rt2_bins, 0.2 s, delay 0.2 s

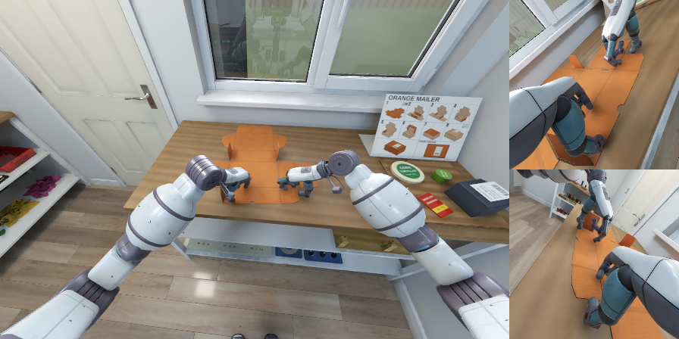R 595 -165 2, 1 10 -99, 36 93 10, 28, tips 23 24 133, 25 91 135, 9 54 93. L 580 64 19, 0 0 -100, -81 59 0, 42, tips 21 -16 148, 21 -102 149, 8 -54 93. Base. Head 0 48. Camera 169 0 622, 67 0 -74, 0 -100 0

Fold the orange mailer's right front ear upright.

0 128 129 135 131 128 127 197 128 128 128 128 128 128 128 128 128 128 128 128 128 128 128 164 128 128 128 128 128 128 128 128 128 128 128 128 128 128
